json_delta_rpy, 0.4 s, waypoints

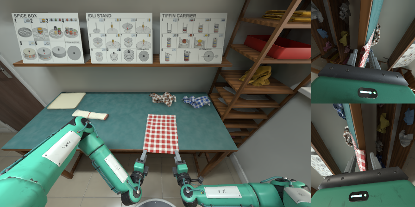R 424 -127 775, 96 11 -26, -26 -4 -97, 44. L 427 65 784, 95 -20 -26, 25 -5 97, 37. Base. Head 0 42. Camera 138 -1 1466, 74 0 -67, 0 -100 0

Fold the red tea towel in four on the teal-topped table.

{"right": {"position": {"x": 19.9, "y": -0.2, "z": 2.3}, "rotation": {"roll": -0.1, "pitch": 0.2, "yaw": 0.0}, "grip": 0.29}, "left": {"position": {"x": 17.7, "y": -2.8, "z": -1.2}, "rotation": {"roll": -0.2, "pitch": 0.3, "yaw": -0.1}, "grip": 0.22}, "base": {"forward": -0.2, "left": 0.0, "turn_left": 0.0}}
